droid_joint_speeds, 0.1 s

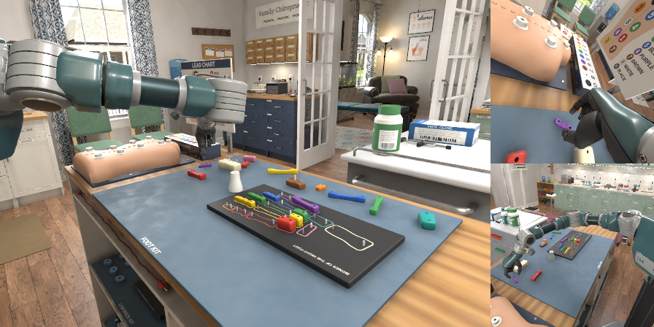R joints 64 64 -72 85 75 -47 7, 616 -343 58, 0 0 -100, 97 24 0, 19, tips 15 23 124, 15 70 126, 7 43 74, -10 40 66, -22 39 59. Torso joints 722. Base. Camera -478 -523 362, 95 2 -30, 1 -100 -4

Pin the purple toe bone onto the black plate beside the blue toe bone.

[-0.13, -0.05, -0.02, -0.10, -0.03, 0.15, -0.04, 0.89, 0.000, 0.000, 0.000, 0.000, 0.000, 0.000, 0.000, 0.000, 0.000, 0.000, 0.000, 0.000, 0.000, 0.000, 0.000, 0.000, 0.000, 0.000, 0.00]
